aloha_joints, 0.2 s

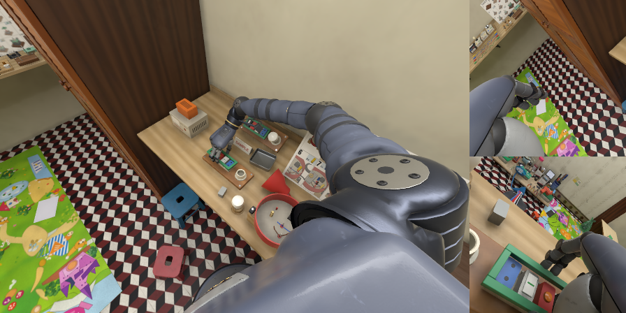R joints 54 46 -73 60 -59 72 74, 522 -280 58, 3 13 -99, -20 97 13, 51, tips 15 13 124, 24 79 125, 7 79 125, -10 43 56, -22 42 51. L joints 113 51 -75 117 84 -98 65, 472 185 515, 0 0 -100, -100 0 0, 96, tips 15 12 123, 21 -106 124, 4 -106 125, -13 -107 122, -28 -104 102. Torso joints 793. Base. Head -36 54. Camera 109 -44 696, 48 -35 -81, -59 -81 0
[1.977, 0.889, -1.303, 2.042, 1.473, -1.711, 1.126, 1.00, 0.015, 0.012, 0.123, 0.021, -0.106, 0.124, 0.004, -0.106, 0.125, -0.013, -0.107, 0.122, -0.028, -0.104, 0.102, 0.939, 0.811, -1.283, 1.051, -1.034, 1.249, 1.295, 0.53, 0.015, 0.013, 0.124, 0.024, 0.079, 0.125, 0.007, 0.079, 0.125, -0.010, 0.043, 0.056, -0.022, 0.042, 0.051, 0.793, 0.000, 0.000, 0.000, -0.633, 0.936]

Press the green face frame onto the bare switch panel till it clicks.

[1.977, 0.890, -1.303, 2.042, 1.473, -1.710, 1.125, 1.00, 0.015, 0.012, 0.123, 0.021, -0.106, 0.124, 0.004, -0.106, 0.125, -0.013, -0.107, 0.122, -0.028, -0.104, 0.102, 0.967, 0.797, -1.323, 1.072, -1.095, 1.230, 1.369, 0.38, 0.016, 0.034, 0.121, 0.023, 0.069, 0.124, 0.006, 0.068, 0.123, -0.010, 0.043, 0.056, -0.021, 0.041, 0.052, 0.793, 0.000, 0.000, 0.000, -0.632, 0.936]
